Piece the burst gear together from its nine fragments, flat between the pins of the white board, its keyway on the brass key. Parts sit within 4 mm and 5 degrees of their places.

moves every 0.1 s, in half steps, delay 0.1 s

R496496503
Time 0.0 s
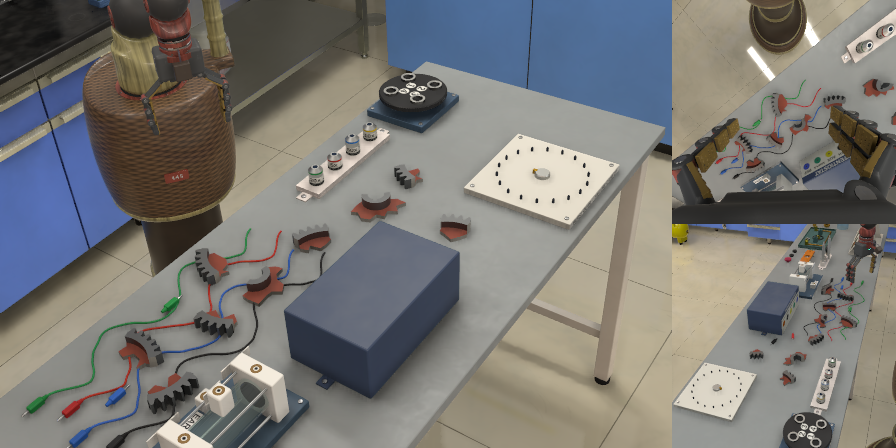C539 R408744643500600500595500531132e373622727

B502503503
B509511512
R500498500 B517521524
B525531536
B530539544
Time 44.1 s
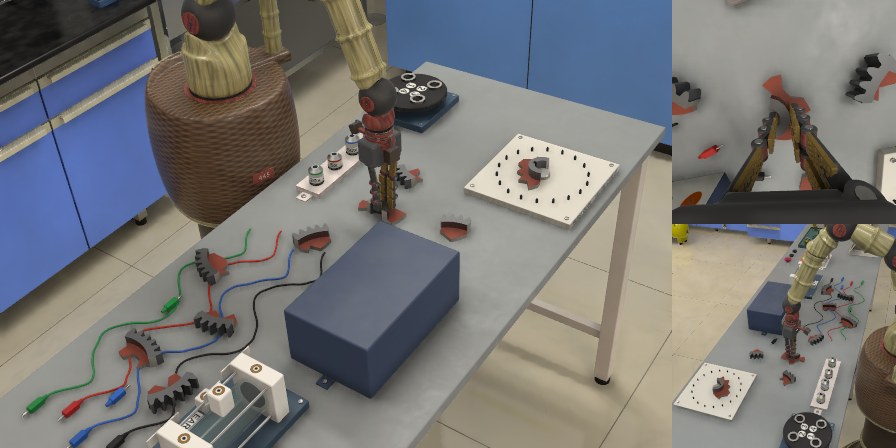C539 R503817666499600500574501567017e464655696

hold
R497492500501500499495
R497480500
R497464500
R499454501
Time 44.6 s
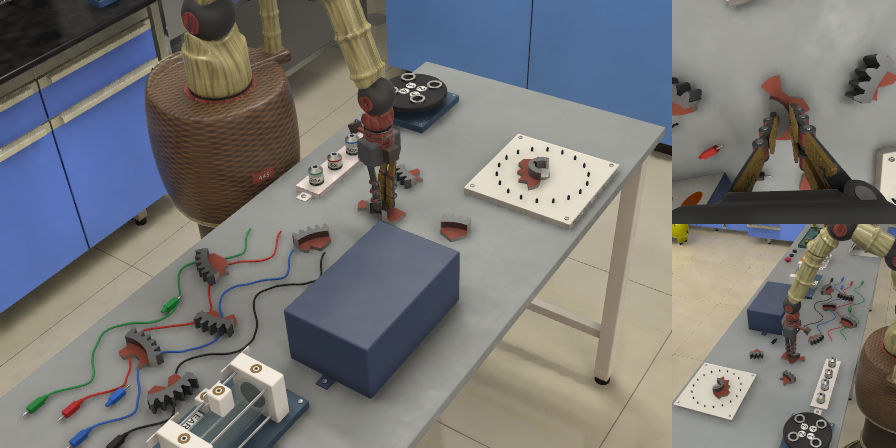C539 R503816666500600501574500567016e464654696

R504446504500502500500
R530440506500510500500
R561438509500520500500
R594452515500532500500
R615470522500542500500
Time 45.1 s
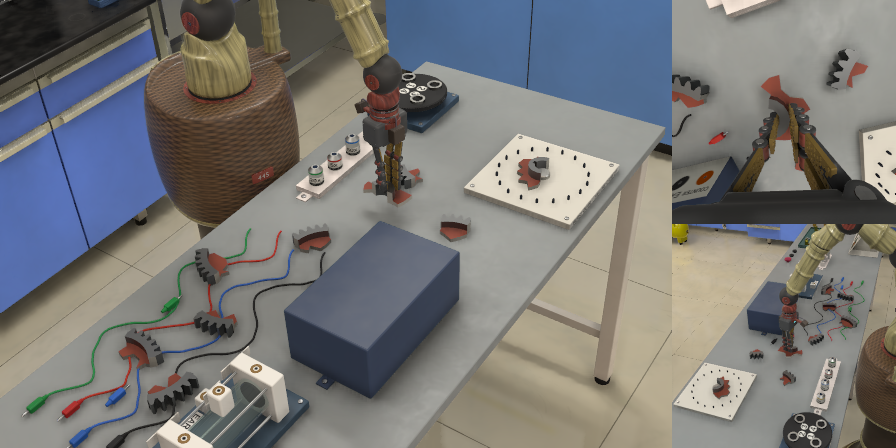C539 R509803667500600500579500562016e461647701

R625486523500548500500
R625492523500548497500
R625494523500548497500
R624494524500548497500
R625494523500548497500
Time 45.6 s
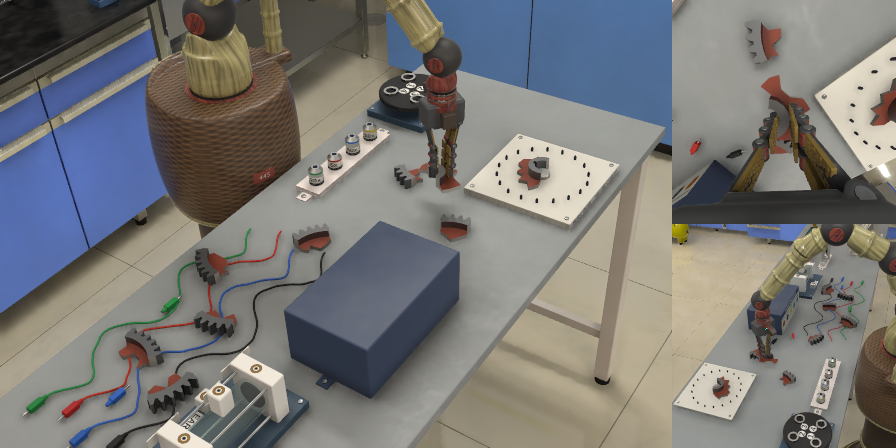C539 R541800673498600500597501526016e476655705

R625496523498548496500
R625496523498548496500
R625494523500548497500
R626494521500548497500
R625496523500546497500
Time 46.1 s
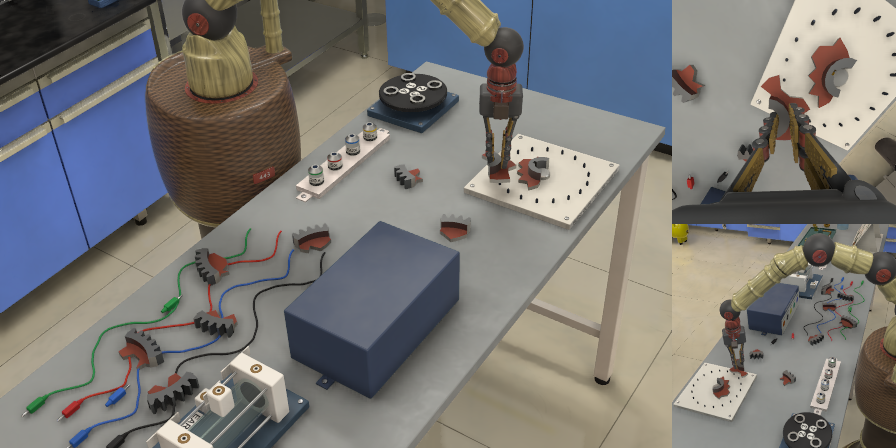C539 R574800679498600500599502483016e493670708

R614500520500538497500
R598504519498528496500
R572510514498516496500
R545512510
R520508502500502497500
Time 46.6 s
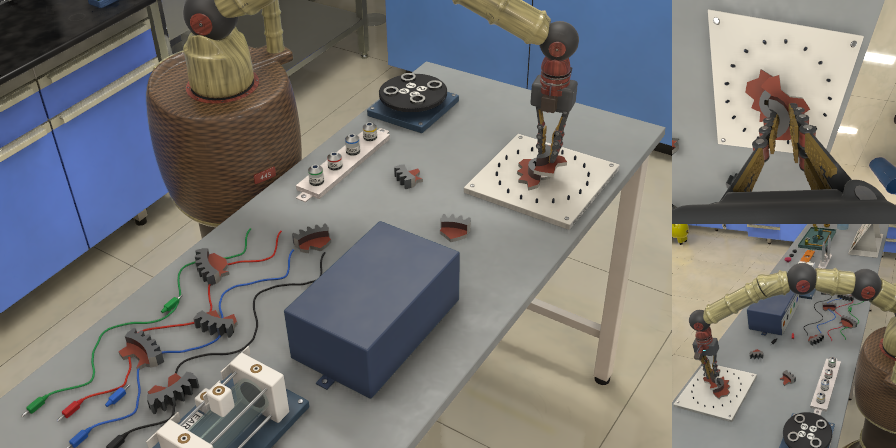C539 R603802684499600500589501455016e508692711

hold
hold
hold
hold
hold
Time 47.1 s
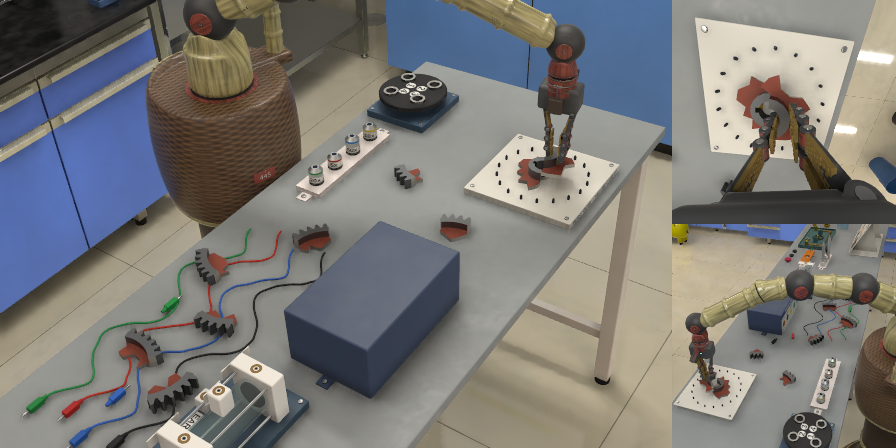C539 R606803684500600500589500454016e509696711

R497496503
R496498502500502500500
R496500502500504500500
R496500502500504500500
R496500502500504500500
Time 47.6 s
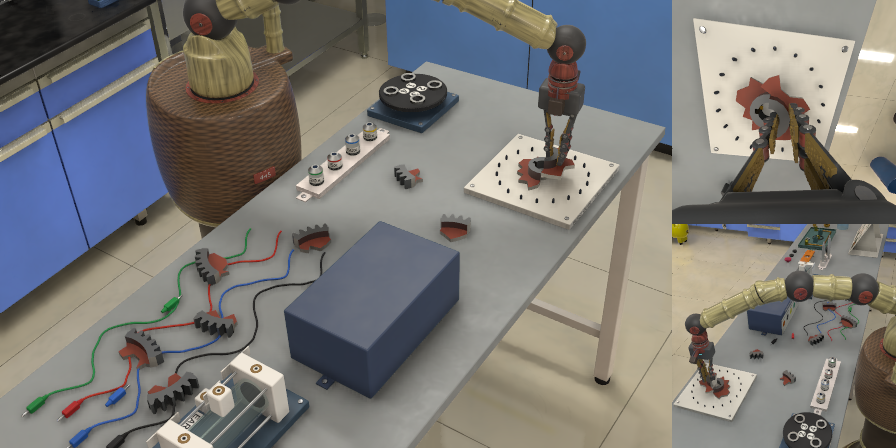C539 R606804684499600500588500453016e510697711

R496502502
R496504502
R496504502
R493502502
R493504502
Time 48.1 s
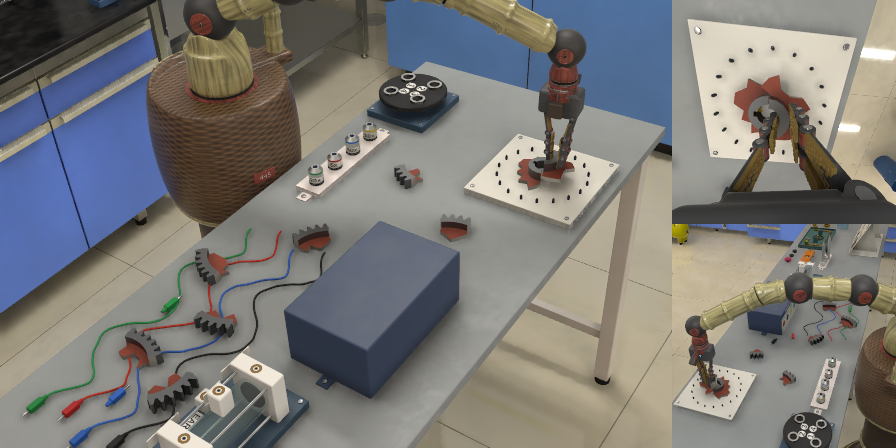C539 R606807685499600500587501451016e510699711

R496504502
R496504502
R496504502
R494504500
R494504500
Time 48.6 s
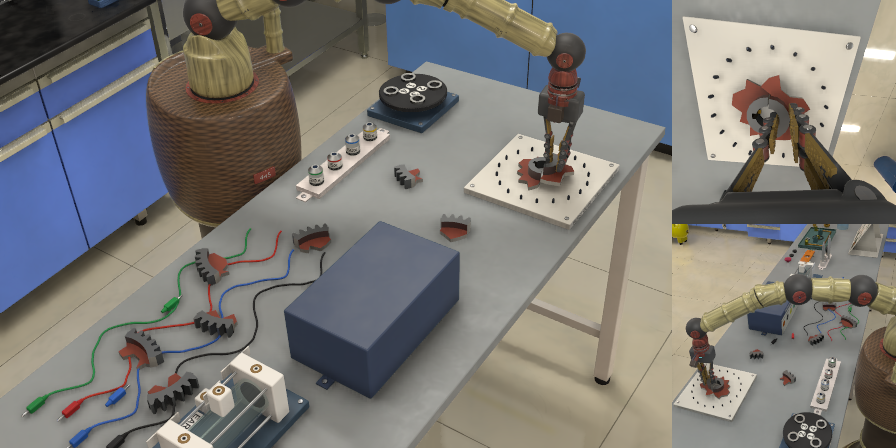C539 R606809685499600500587501451016e510700711

R494504500
R494504503
R494502503
R494500503
R493500502
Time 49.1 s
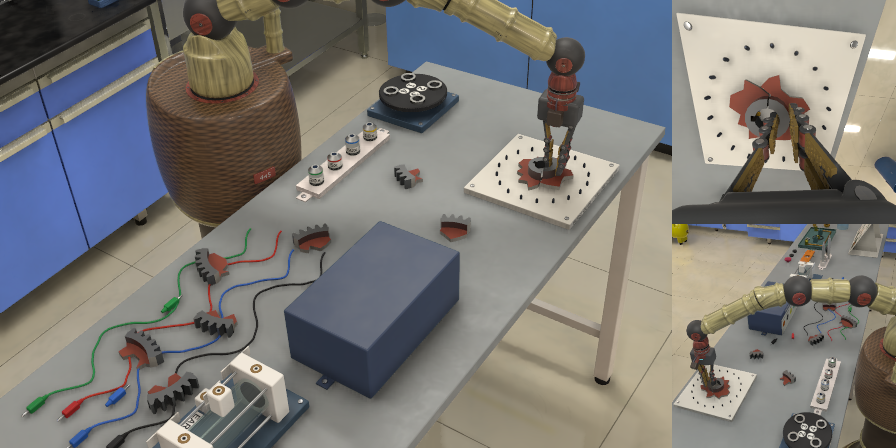C539 R606812685499600500587501451016e511702711

R493502502
R496502502
R496500502
hold
hold
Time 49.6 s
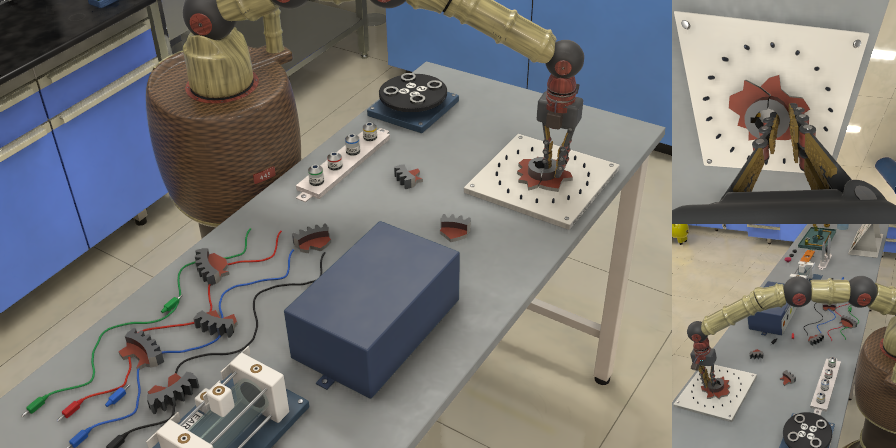C539 R606813685499600500587501451016e511703711

R496494502
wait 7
R494496500500500500510
hold
hold
hold
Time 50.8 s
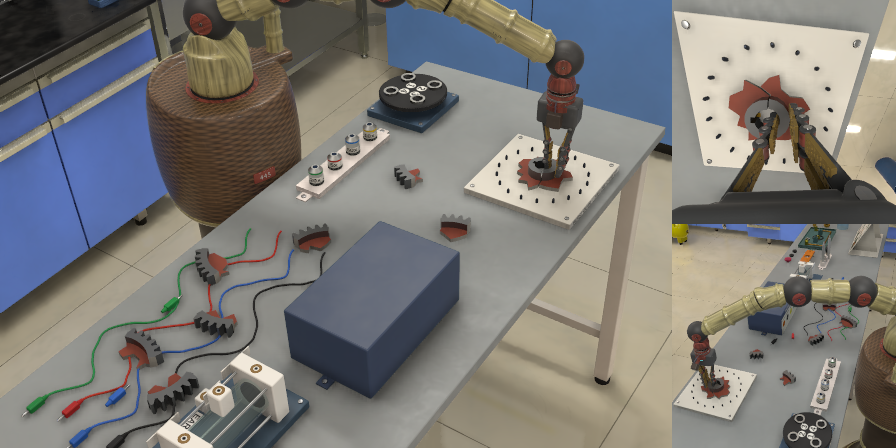C539 R606813685499600500587501451016e511703711

hold
hold
R496494502
hold
R494492503
R494484503
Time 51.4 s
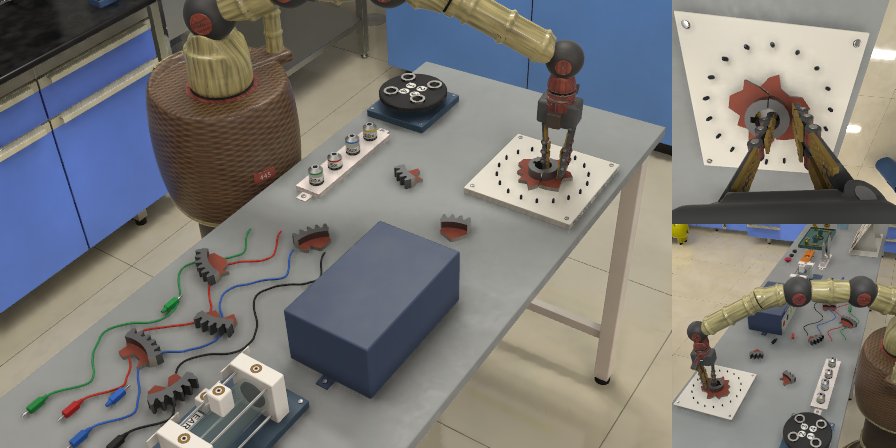C539 R606813685499600500587501451026e511703711

R494472500499498499500
R490464496
R480464489500494500540
R461468474500476500500
R443476459500456500500
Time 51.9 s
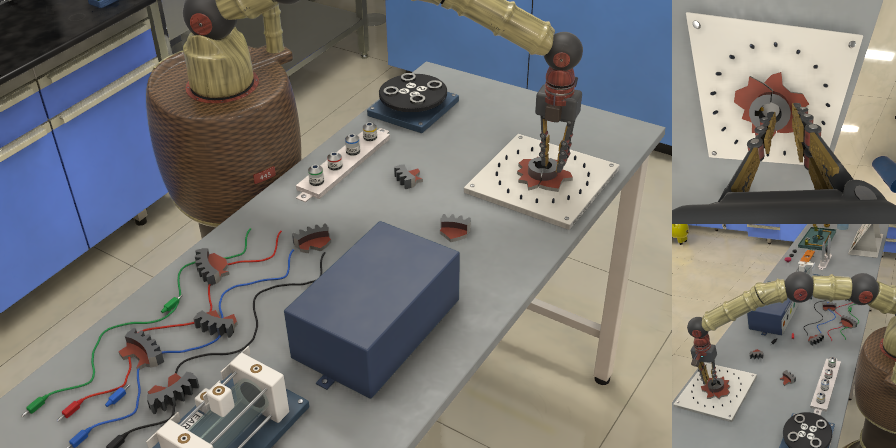C539 R604807684500600500588500453026e509697711

R431484451500440500500
R428490448501430501500
R430492449501426501500
R431494451500426500500
R430496452500426500500
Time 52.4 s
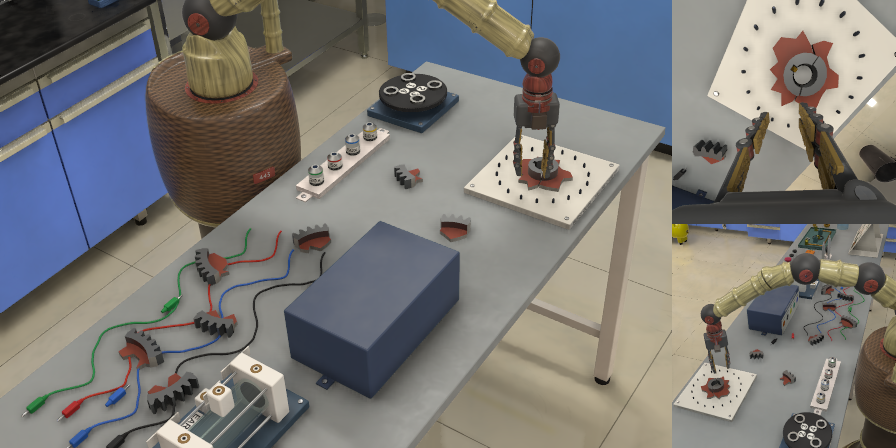C539 R588804671500600500600500504052e501684704

R428494448499426501500
R428494448499424501500
R430496449499424501500
R430498449499426501500
R430496449500428503500
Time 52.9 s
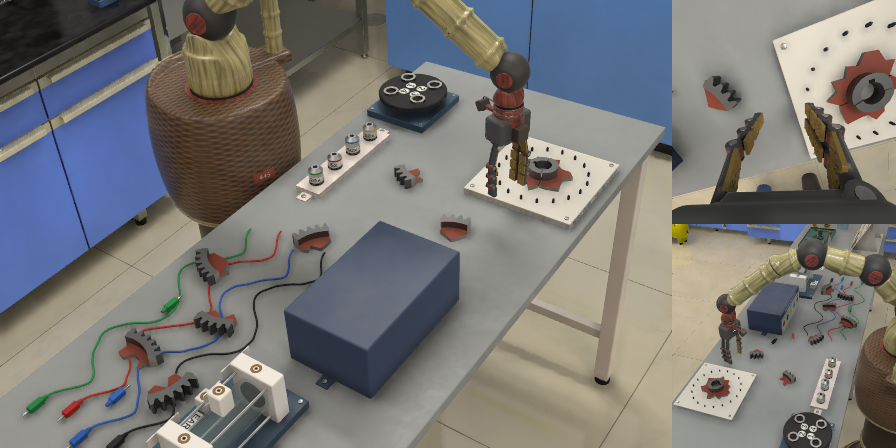C539 R571804658500600500576500565066e492675697

R430498449501432501500
R432500452500442500500
R444504460500464500500
R458506471499484501500
R477502486
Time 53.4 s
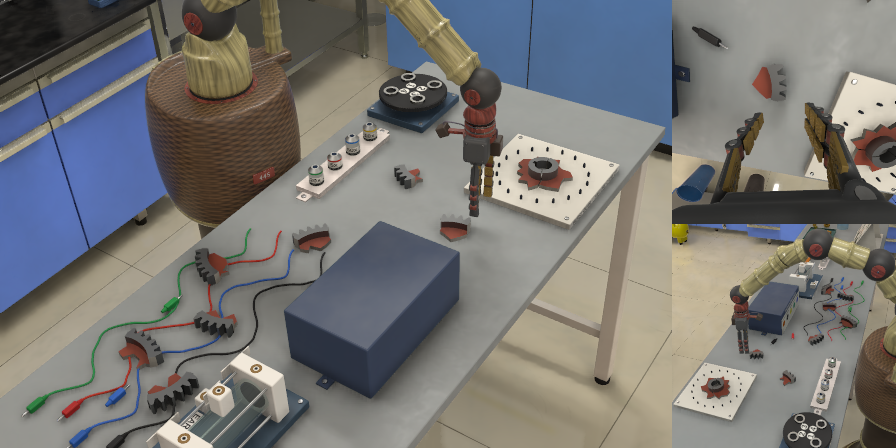C539 R555805645500600501533499594066e484671690

R491498497
hold
hold
hold
hold
